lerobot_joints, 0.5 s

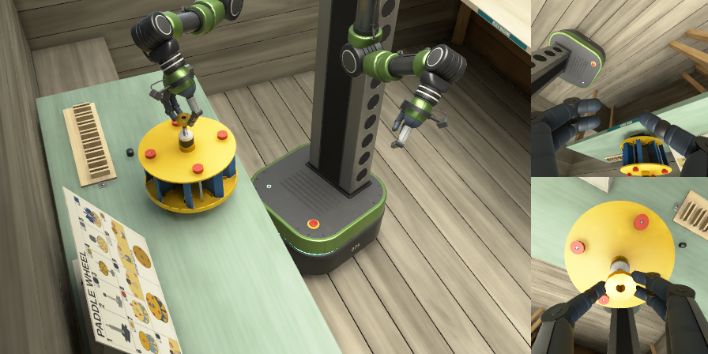R joints -25 49 62 39 -98 113, 650 118 273, 0 -1 -100, 20 -98 1, 31, tips 0 -24 144, 12 23 146, -12 25 146. L joints 80 -8 131 43 -102 155, 234 479 202, 18 -30 -94, 87 50 0, 45, tips 0 32 129, 12 -30 130, -12 -31 131. Torso joints 669. Base. Camera 1231 1142 1230, -45 -54 -71, -76 64 -1
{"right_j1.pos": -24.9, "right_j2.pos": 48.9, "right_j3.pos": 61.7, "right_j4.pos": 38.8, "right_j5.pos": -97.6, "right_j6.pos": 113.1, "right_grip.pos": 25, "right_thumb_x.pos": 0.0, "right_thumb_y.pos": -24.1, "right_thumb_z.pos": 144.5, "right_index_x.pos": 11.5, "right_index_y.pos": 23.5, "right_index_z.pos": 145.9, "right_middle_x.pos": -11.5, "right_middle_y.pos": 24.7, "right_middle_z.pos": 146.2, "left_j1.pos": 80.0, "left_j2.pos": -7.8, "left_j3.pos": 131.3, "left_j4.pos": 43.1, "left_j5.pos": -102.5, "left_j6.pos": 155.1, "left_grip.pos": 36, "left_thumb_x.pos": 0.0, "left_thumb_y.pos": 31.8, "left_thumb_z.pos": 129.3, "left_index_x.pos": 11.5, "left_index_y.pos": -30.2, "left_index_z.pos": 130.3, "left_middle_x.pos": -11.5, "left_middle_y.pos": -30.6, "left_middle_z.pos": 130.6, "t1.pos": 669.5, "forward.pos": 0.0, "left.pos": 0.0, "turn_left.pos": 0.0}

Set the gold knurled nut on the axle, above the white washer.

{"right_j1.pos": -24.8, "right_j2.pos": 48.4, "right_j3.pos": 61.1, "right_j4.pos": 38.7, "right_j5.pos": -96.8, "right_j6.pos": 112.4, "right_grip.pos": 13, "right_thumb_x.pos": 0.0, "right_thumb_y.pos": -5.8, "right_thumb_z.pos": 138.3, "right_index_x.pos": 11.5, "right_index_y.pos": 9.1, "right_index_z.pos": 141.0, "right_middle_x.pos": -11.5, "right_middle_y.pos": 6.1, "right_middle_z.pos": 139.5, "left_j1.pos": 80.0, "left_j2.pos": -7.8, "left_j3.pos": 131.3, "left_j4.pos": 43.1, "left_j5.pos": -102.5, "left_j6.pos": 155.1, "left_grip.pos": 36, "left_thumb_x.pos": 0.0, "left_thumb_y.pos": 32.8, "left_thumb_z.pos": 129.5, "left_index_x.pos": 11.5, "left_index_y.pos": -30.0, "left_index_z.pos": 130.2, "left_middle_x.pos": -11.5, "left_middle_y.pos": -30.9, "left_middle_z.pos": 130.7, "t1.pos": 669.5, "forward.pos": -0.1, "left.pos": 0.0, "turn_left.pos": 0.0}
